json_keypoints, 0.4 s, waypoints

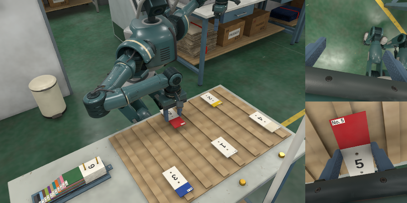R 285 -308 853, 0 0 -100, -55 -84 0, 55. L 273 359 1014, 0 1 -100, 1 -100 -1, 110. Base. Camera 609 -1002 1570, -40 66 -63, 88 48 -6
{"right": {"points": [284.8, -308.0, 973.1, 305.6, -276.2, 853.2, 264.3, -339.1, 852.9]}, "left": {"points": [272.9, 358.3, 1133.8, 274.0, 294.1, 1013.4, 272.9, 424.1, 1014.3]}, "base": [0.0, 0.0, 0.000]}

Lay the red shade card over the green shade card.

{"right": {"points": [259.4, -370.4, 1033.7, 284.9, -350.6, 913.6, 233.5, -391.3, 913.9]}, "left": {"points": [273.6, 359.1, 1133.6, 273.7, 294.2, 1013.5, 273.7, 424.2, 1013.6]}, "base": [-0.4, -0.1, 0.000]}
